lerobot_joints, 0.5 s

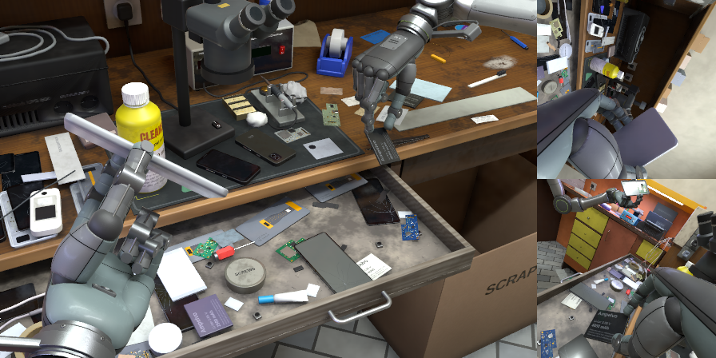R joints 3 70 84 119 -75 -67, 486 -566 178, 1 27 -96, 52 82 23, 20, tips 18 30 148, 17 82 149, 8 53 75, -12 51 67, -26 50 61. L joints 30 5 103 88 -67 102, 627 -1 429, -15 -77 62, -54 59 60, 67, tips 20 -14 148, 28 -99 149, 8 -99 149, -12 -51 67, -26 -50 61. Torso joints 656. Camera 368 378 749, 26 -75 -60, -94 -34 2
{"right_j1.pos": 2.6, "right_j2.pos": 70.3, "right_j3.pos": 84.2, "right_j4.pos": 119.5, "right_j5.pos": -75.2, "right_j6.pos": -67.0, "right_grip.pos": 17, "right_thumb_x.pos": 18.0, "right_thumb_y.pos": 30.3, "right_thumb_z.pos": 147.9, "right_index_x.pos": 17.3, "right_index_y.pos": 82.3, "right_index_z.pos": 149.0, "right_middle_x.pos": 7.6, "right_middle_y.pos": 53.1, "right_middle_z.pos": 75.2, "right_ring_x.pos": -12.3, "right_ring_y.pos": 51.3, "right_ring_z.pos": 67.0, "right_little_x.pos": -26.1, "right_little_y.pos": 50.1, "right_little_z.pos": 60.7, "left_j1.pos": 30.4, "left_j2.pos": 5.0, "left_j3.pos": 103.5, "left_j4.pos": 88.0, "left_j5.pos": -66.7, "left_j6.pos": 102.2, "left_grip.pos": 59, "left_thumb_x.pos": 19.9, "left_thumb_y.pos": -13.6, "left_thumb_z.pos": 147.8, "left_index_x.pos": 28.5, "left_index_y.pos": -98.9, "left_index_z.pos": 149.1, "left_middle_x.pos": 7.9, "left_middle_y.pos": -98.8, "left_middle_z.pos": 149.1, "left_ring_x.pos": -12.3, "left_ring_y.pos": -51.4, "left_ring_z.pos": 66.7, "left_little_x.pos": -26.1, "left_little_y.pos": -49.8, "left_little_z.pos": 60.7, "t1.pos": 656.4}

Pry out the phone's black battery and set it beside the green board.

{"right_j1.pos": 19.2, "right_j2.pos": 65.4, "right_j3.pos": 55.6, "right_j4.pos": 101.2, "right_j5.pos": -87.3, "right_j6.pos": -69.2, "right_grip.pos": 4, "right_thumb_x.pos": 20.3, "right_thumb_y.pos": 55.4, "right_thumb_z.pos": 139.8, "right_index_x.pos": 21.0, "right_index_y.pos": 58.1, "right_index_z.pos": 141.8, "right_middle_x.pos": 7.7, "right_middle_y.pos": 53.2, "right_middle_z.pos": 75.1, "right_ring_x.pos": -12.5, "right_ring_y.pos": 51.6, "right_ring_z.pos": 66.9, "right_little_x.pos": -25.6, "right_little_y.pos": 50.1, "right_little_z.pos": 60.6, "left_j1.pos": 30.4, "left_j2.pos": 5.1, "left_j3.pos": 103.5, "left_j4.pos": 88.1, "left_j5.pos": -66.7, "left_j6.pos": 102.2, "left_grip.pos": 46, "left_thumb_x.pos": 23.3, "left_thumb_y.pos": -57.8, "left_thumb_z.pos": 136.8, "left_index_x.pos": 26.8, "left_index_y.pos": -76.8, "left_index_z.pos": 146.1, "left_middle_x.pos": 6.6, "left_middle_y.pos": -75.6, "left_middle_z.pos": 143.1, "left_ring_x.pos": -11.6, "left_ring_y.pos": -51.0, "left_ring_z.pos": 66.2, "left_little_x.pos": -25.6, "left_little_y.pos": -49.8, "left_little_z.pos": 60.7, "t1.pos": 656.4}
